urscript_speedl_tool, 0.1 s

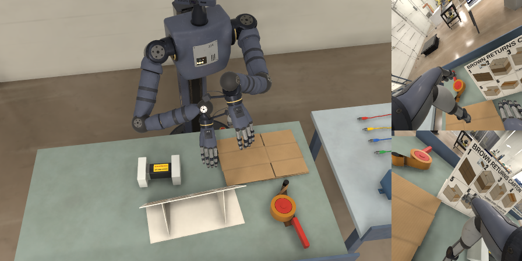R 19 1364 939, 2 100 -2, 9 -3 -100, 96, tips 15 -36 107, 21 130 107, 4 131 108, -13 131 105, -31 125 83. L 110 1112 844, 0 100 0, -37 0 93, 96, tips 15 12 123, 21 -106 124, 4 -106 125, -13 -107 122, -28 -104 102. Base. Camera 2273, -3 79 62, 100 4 0

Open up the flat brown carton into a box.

speedl(in_tool([0.025, -0.037, -0.008, 0.11, -0.05, -0.08]), a=5) # right
rq_move(0) # right
set_thumb([0.000, 0.000, 0.000]) # right
set_index([0.000, 0.000, 0.000]) # right
set_middle([0.000, 0.000, 0.000]) # right
set_ring([0.000, 0.000, 0.000]) # right
set_little([0.000, 0.000, 0.000]) # right
speedl(in_tool([0.000, 0.000, 0.000, 0.00, 0.00, 0.00]), a=5) # left
rq_move(0) # left
set_thumb([0.000, 0.000, 0.000]) # left
set_index([0.000, 0.000, 0.000]) # left
set_middle([0.000, 0.000, 0.000]) # left
set_ring([0.000, 0.000, 0.000]) # left
set_little([0.000, 0.000, 0.000]) # left
set_base([0.000, 0.000, 0.00])
